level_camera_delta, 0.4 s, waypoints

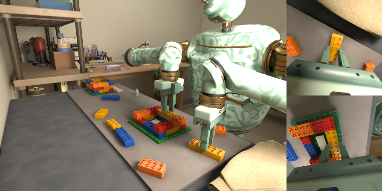R 98 257 628, 0 100 0, 81 0 59, 29. L 185 283 434, 0 100 0, -67 0 -74, 24. Base. Camera 323, 0 30 95, 100 0 0

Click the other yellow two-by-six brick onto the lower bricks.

R500490500500501499500 L500485500500499500476 B500500500
